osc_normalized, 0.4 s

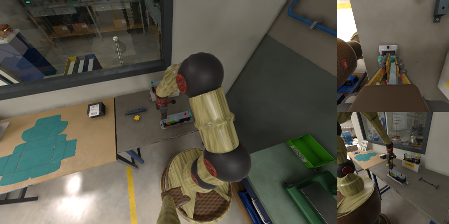R 492 66 109, -1 -1 -100, 100 -3 -1, 13. Base. Camera 43 171 891, 51 -17 -84, -31 -95 0

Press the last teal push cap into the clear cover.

[-0.004, -0.002, -0.032, 0.000, 0.000, 0.000, 1.00, 0.000, 0.000, 0.000]
